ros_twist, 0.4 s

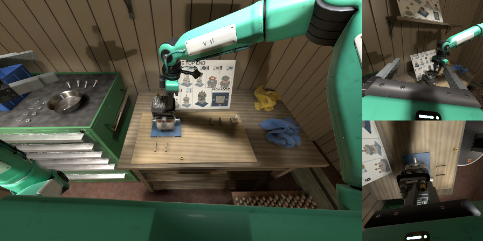R 568 71 246, -2 10 -100, -99 -15 0, 25. L 416 352 481, 79 -61 -7, -61 -78 -10, 110. Base. Head 2 50. Camera 131 6 641, 64 3 -77, 4 -100 0

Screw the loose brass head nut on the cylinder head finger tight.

right_twist: {linear: {x: 0.002, y: 0.003, z: 0.000}, angular: {x: -0.06, y: -0.04, z: 1.81}}
right_gripper: {position: 0.025}
left_twist: {linear: {x: 0.000, y: 0.000, z: 0.000}, angular: {x: 0.00, y: 0.00, z: 0.00}}
left_gripper: {position: 0.110}
cmd_vel: {linear: {x: 0.000, y: 0.000}, angular: {z: 0.000}}
head: {pan: 0.00, tilt: 0.00}
